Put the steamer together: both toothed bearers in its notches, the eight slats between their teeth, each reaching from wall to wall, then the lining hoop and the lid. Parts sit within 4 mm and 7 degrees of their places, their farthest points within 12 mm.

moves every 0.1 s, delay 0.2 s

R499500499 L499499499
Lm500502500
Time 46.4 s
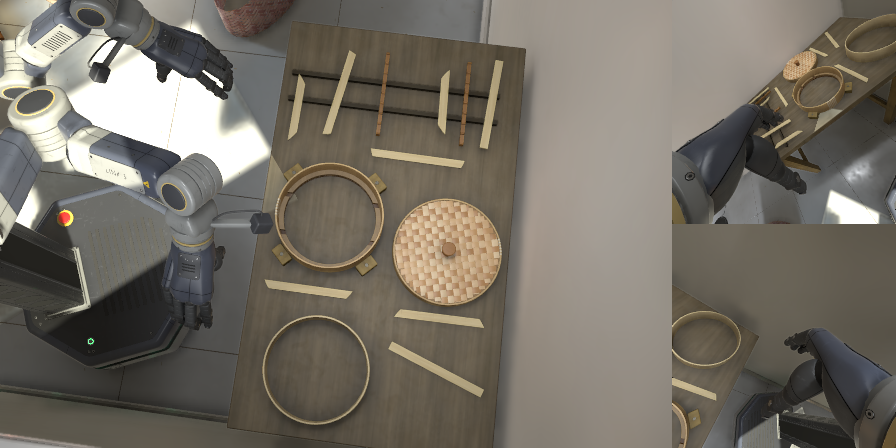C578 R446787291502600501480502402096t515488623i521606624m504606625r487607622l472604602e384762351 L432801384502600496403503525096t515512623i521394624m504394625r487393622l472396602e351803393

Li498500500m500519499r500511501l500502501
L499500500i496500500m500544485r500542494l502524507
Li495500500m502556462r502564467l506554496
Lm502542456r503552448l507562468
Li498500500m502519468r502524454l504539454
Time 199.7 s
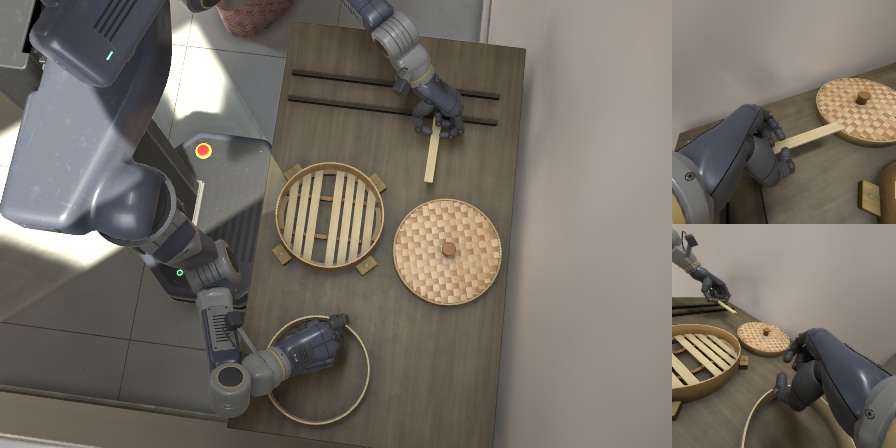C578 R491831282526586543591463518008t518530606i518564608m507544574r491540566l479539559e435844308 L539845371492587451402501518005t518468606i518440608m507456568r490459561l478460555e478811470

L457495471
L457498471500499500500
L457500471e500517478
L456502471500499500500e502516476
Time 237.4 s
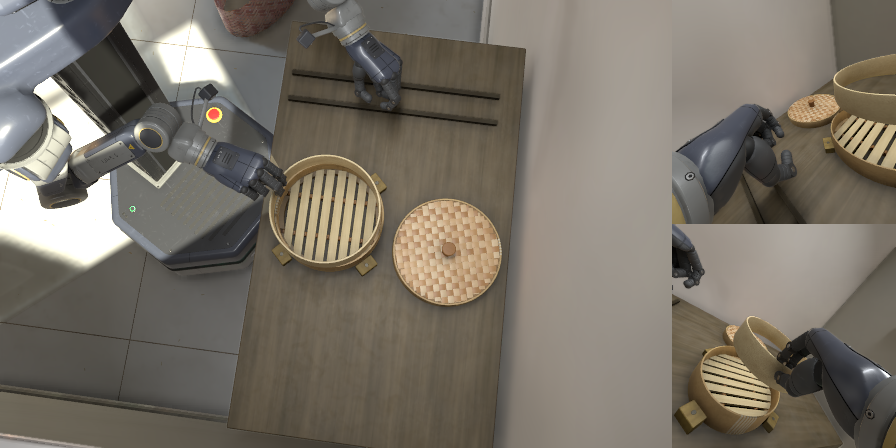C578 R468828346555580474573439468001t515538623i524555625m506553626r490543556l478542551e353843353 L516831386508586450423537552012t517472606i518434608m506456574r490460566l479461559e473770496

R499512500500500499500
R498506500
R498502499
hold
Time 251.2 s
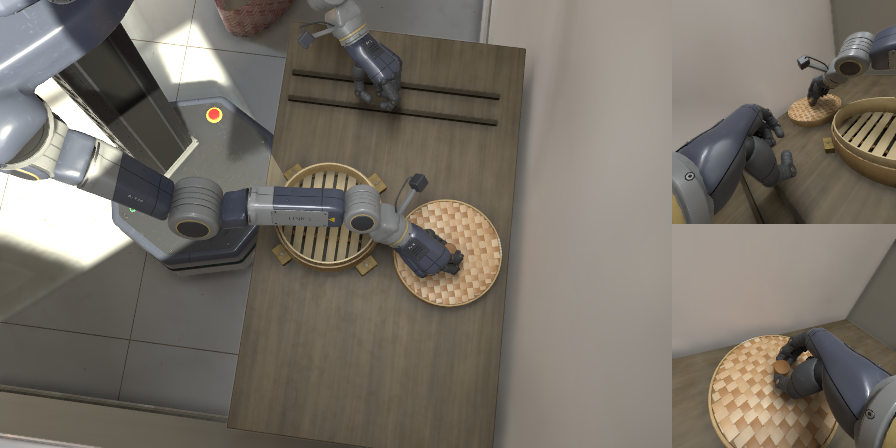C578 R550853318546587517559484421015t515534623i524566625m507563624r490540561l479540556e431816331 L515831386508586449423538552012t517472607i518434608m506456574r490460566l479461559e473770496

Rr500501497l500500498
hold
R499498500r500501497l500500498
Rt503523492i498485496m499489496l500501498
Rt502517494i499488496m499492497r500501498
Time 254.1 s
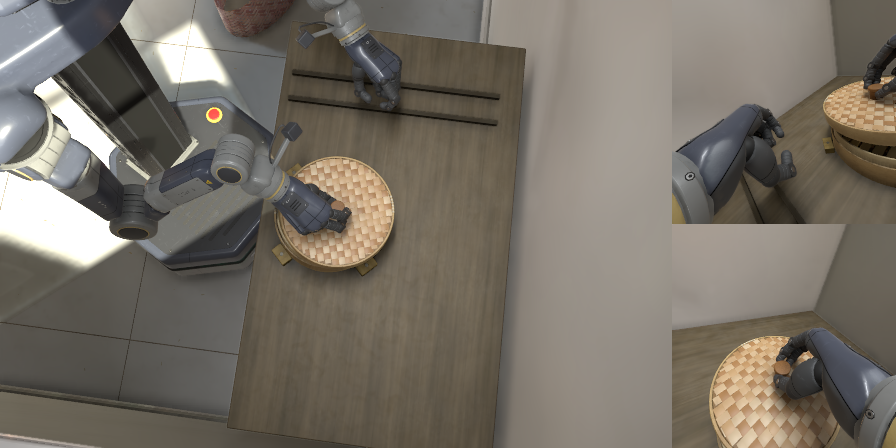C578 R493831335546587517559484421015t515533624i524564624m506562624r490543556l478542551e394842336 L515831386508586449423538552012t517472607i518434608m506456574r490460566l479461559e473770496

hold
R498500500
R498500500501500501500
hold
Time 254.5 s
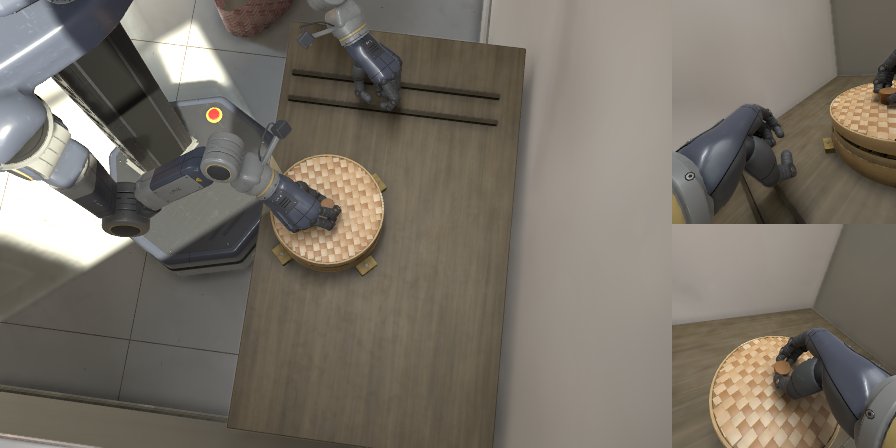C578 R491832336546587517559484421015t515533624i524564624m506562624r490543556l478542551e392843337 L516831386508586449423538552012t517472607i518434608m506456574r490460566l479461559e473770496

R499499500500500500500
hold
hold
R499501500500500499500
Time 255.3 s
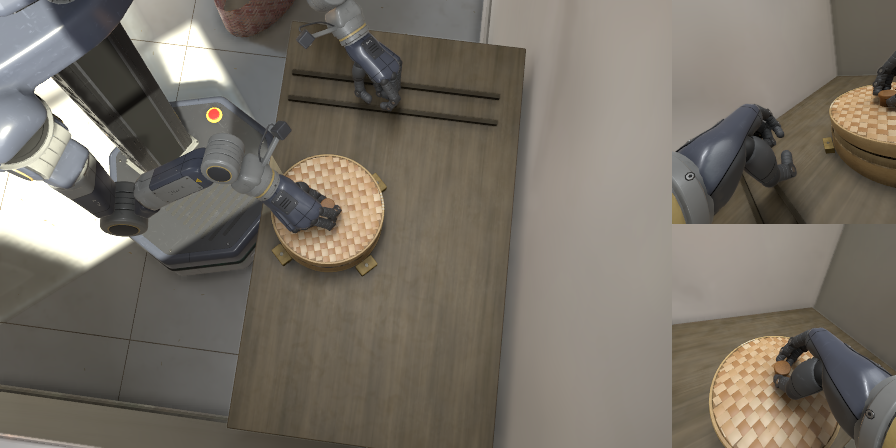C578 R491834337548586518560483422015t515533624i524564624m506562624r490543556l478542551e390844338 L515831386508586449423538552012t517472607i518434608m506456574r490460566l479461559e473770496

R498510500499500499500
R499510500
R499509500
R499506499
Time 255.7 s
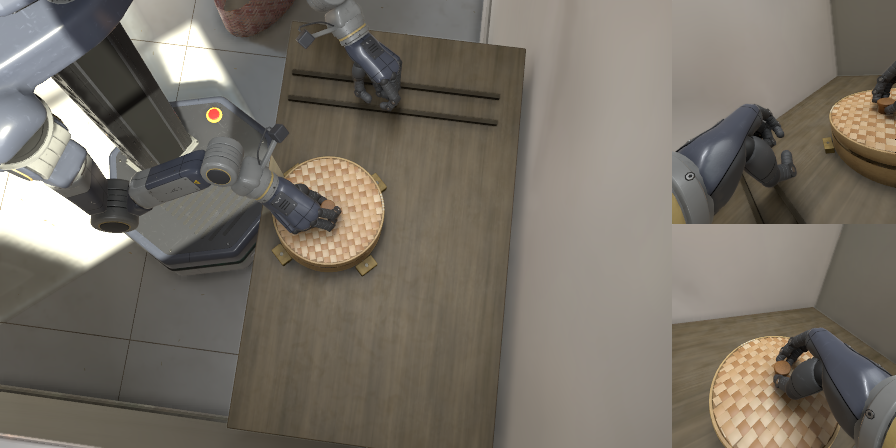C578 R491839337549585517559481422015t515533624i524564624m506562624r490543556l478542551e385845340 L515831386508586449423538552012t517472607i518434608m506456574r490460566l479461559e473770496

R499503499t502520493i498488496m500492497
Rt500507498i499496499m500497499
Rt500499500i500501500m500501500
Rt500498500i500502500m500502500
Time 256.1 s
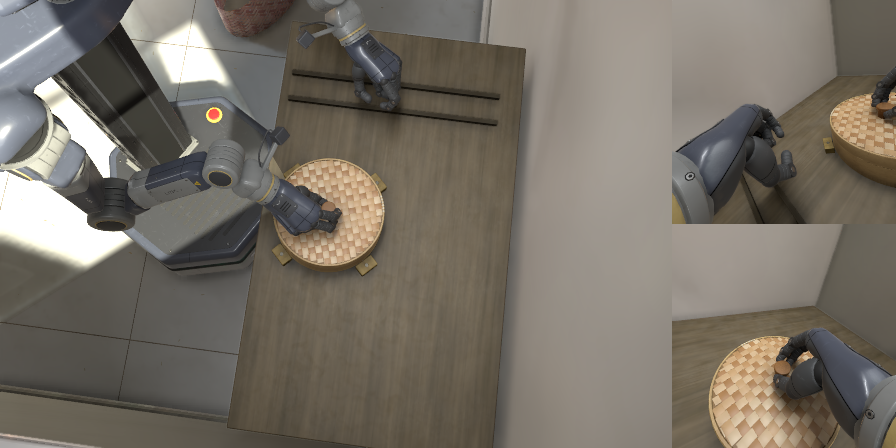C578 R491840337549585517559481422019t515531624i524566625m506564624r490543556l478542551e384845340 L515831386508586449423538552012t517472607i518434608m506456574r490460566l479461559e473770496

Rt500497500i500503500m500503500
Rt500496500i500504500m500504500
Rt500490500i500508500m500508500r500498504l501498502
Ri500506501m500506501l500499503
R498499500i500502501m501505501r500498507l501498506
Rr500500504
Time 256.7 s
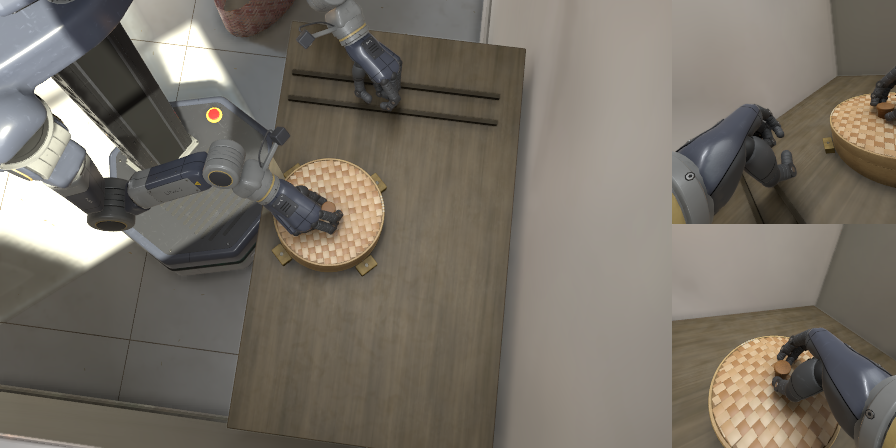C578 R491840337549585517559481422034t515523624i524573625m506571624r490541559l478540553e384845340 L515831386508586449423538552012t517472607i518434608m506456574r490460566l479461559e473770496

Rt500500501r500500502l500500503
Rr500500502l500500502
Rr500500502l500500502
hold
Rr500500502
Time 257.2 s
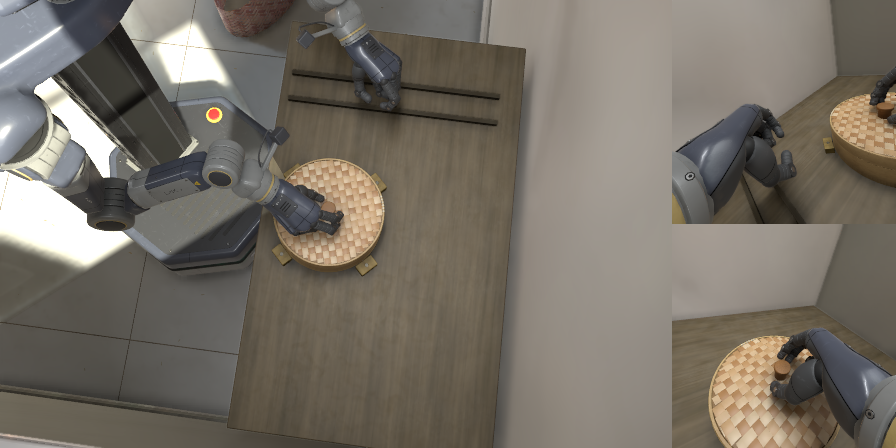C578 R491840337549585517559481422036t515521625i524572626m507573625r490541564l478539559e384845340 L515831386508586449423538552012t517472607i518434608m506456574r490460566l479461559e473770496

hold
Rt500500499
R499500500r500499501
R500501500
hold
Rt500499501
hold
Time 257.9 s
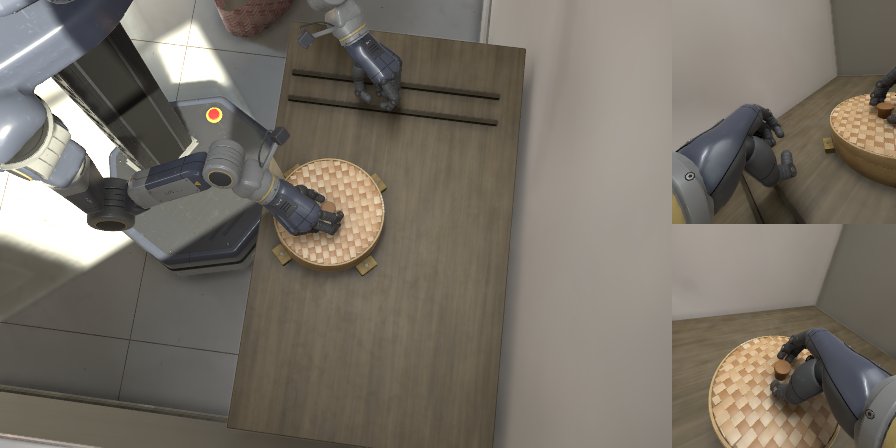C578 R491840337549585517559481422036t515521624i524572626m507573625r490540566l478539559e384845340 L515831386508586449423538552012t517472607i518434608m506456574r490460566l479461559e473770496

hold
R499497500500498500500t500489500i500509500m500509500 Lt499508500i498492499
R499493499499496500500t500479499i500517499m500517500 Lt498514504i497484505
R498488495498494499500t500482499 Lt498517512i498478516
R497486491498491499500t500491500i500509500 Lt499516515
R496486484497487499500t500499500
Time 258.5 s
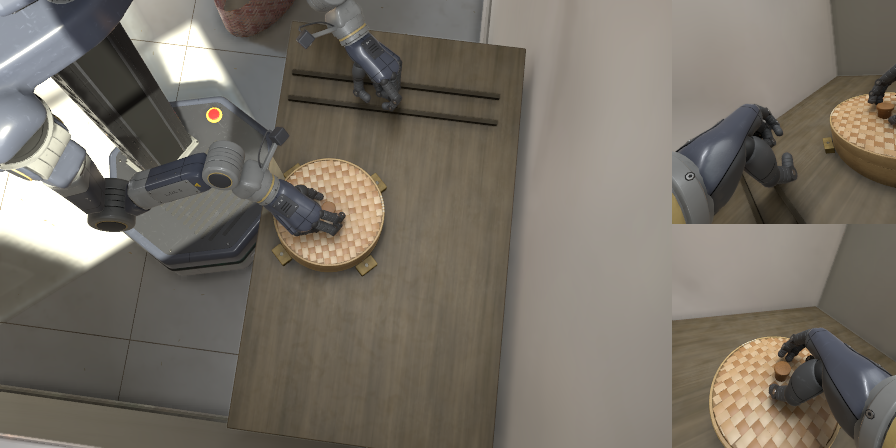C578 R491838336548585519564480425067t515505624i524587625m507587625r490540566l478539559e384845340 L516831386508586449423538552032t516484612i515419615m506456574r490460566l479461559e473770496

R495486477497485499500 Li500499502
R494488471497484499500
R493491466496483499500 Lt500501501
R493493463496482498500e503496481
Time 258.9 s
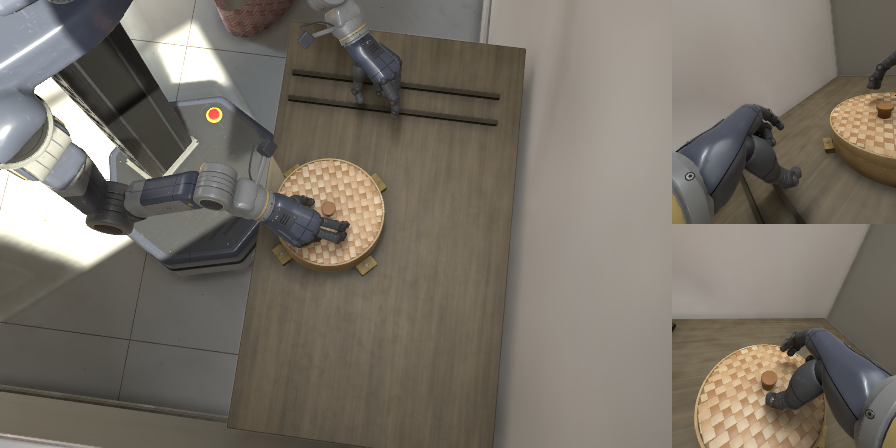C578 R490833329545586524576477439070t515504624i524589626m507590625r490540566l478539559e385844336 L515831386508586449423538552046t515494623i515411624m506456574r490460566l479461559e473770496

R493495462496482498500
R492495462496482498500 Lt500501500
R492494463497482497500
R493494463497483497500
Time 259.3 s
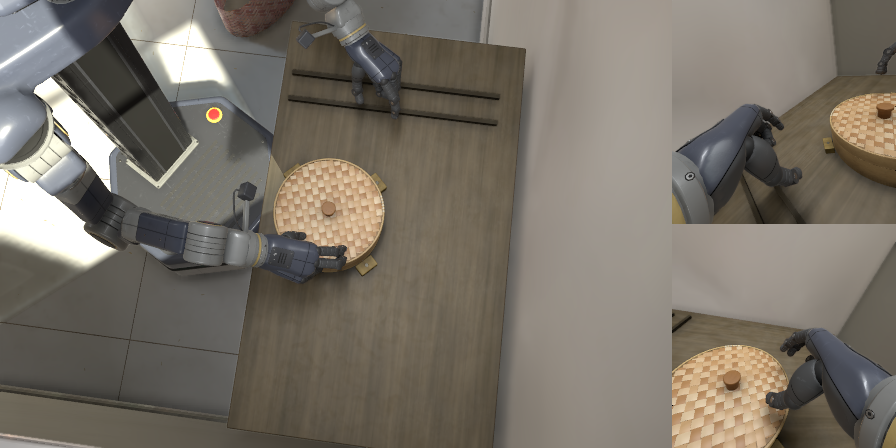C578 R487830312540586530589472463070t515504624i524589626m507590625r490540566l478539559e388842327 L515831386508586449423538552047t515495624i515411624m506456574r490460566l479461559e473770496

R493495463497483497500
R493495464497483496500
R493495466497484496500
R494495471498487497500
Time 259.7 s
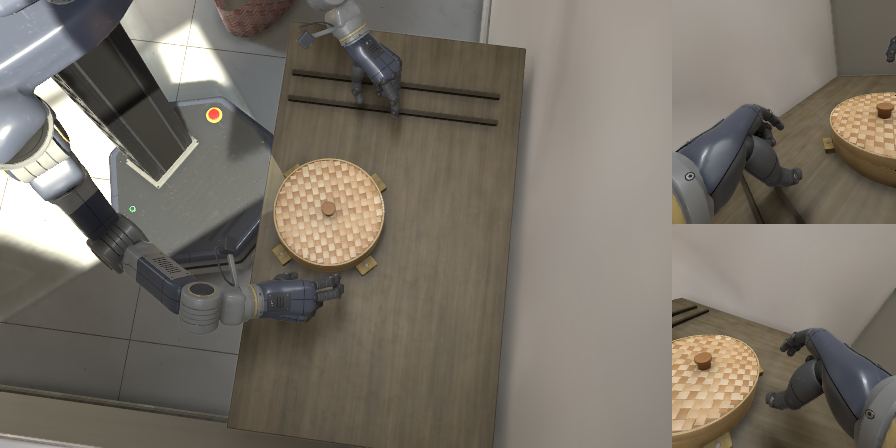C578 R484828296535586537594467488070t515504624i524589626m507590625r490540566l478539559e392836315 L515831386508586449423538552047t515496623i515411624m506456574r490460566l479461559e473770496

R495496477499490498500
R496497485499493498500
R497498491499495499500
R498499495
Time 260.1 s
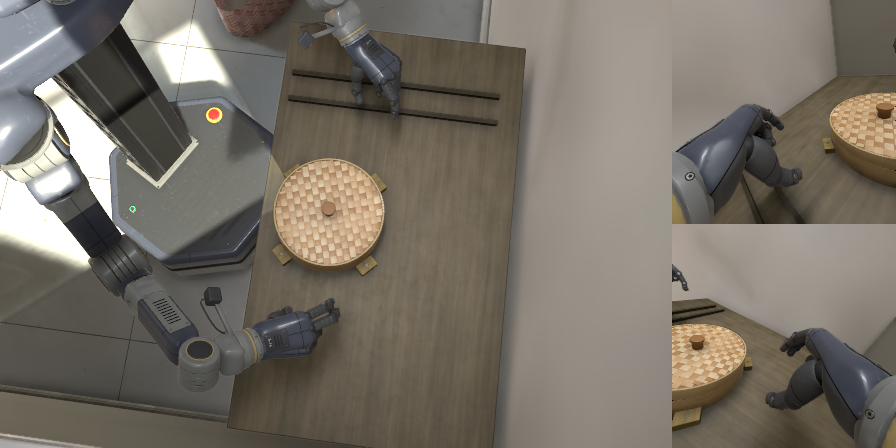C578 R482826284531586541593463507070t515504624i524589626m507590625r490540566l478539559e395830306 L515831386508586449423538552047t515496623i515411624m506456574r490460566l479461559e473770496

hold
hold
R499499501
hold
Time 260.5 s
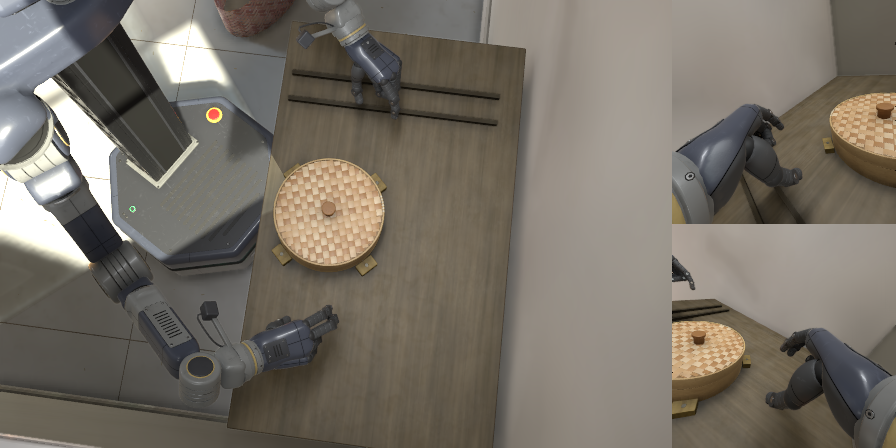C578 R482826282531586541592463510070t515504624i524589626m507590625r490540566l478539559e396828304 L515831386508586449423538552047t515496623i515411624m506456574r490460566l479461559e473770496

hold
hold
hold
hold
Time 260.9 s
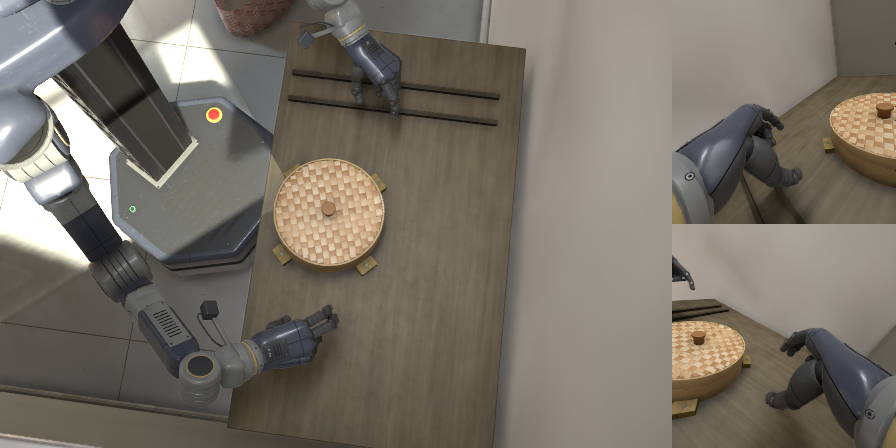C578 R482826283531586541592463510070t515504624i524589626m507590625r490540566l478539559e396828304 L515831386508586449423538552047t515496623i515411624m506456574r490460566l479461559e473770496

hold
hold
hold
hold
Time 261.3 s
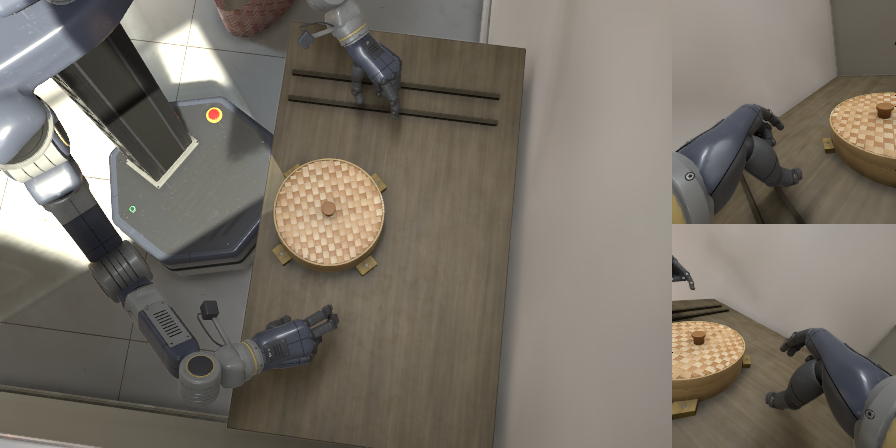C578 R482826283531586541592463510070t515504624i524589626m507590625r490540566l478539559e396829304 L515831386508586449423538552047t515496623i515411624m506456574r490460566l479461559e473770496

done
